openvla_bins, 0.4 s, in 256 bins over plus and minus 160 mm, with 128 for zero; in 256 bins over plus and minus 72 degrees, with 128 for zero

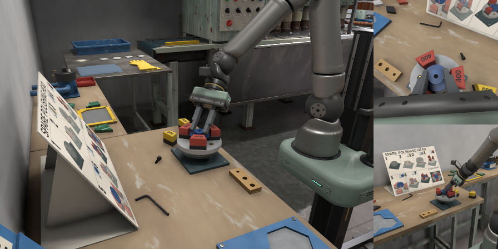R 38 11 875, -34 91 -22, -87 -22 45, 31. Base. Camera 471, 1 -91 -41

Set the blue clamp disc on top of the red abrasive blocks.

128 131 129 128 128 128 47 128 128 128
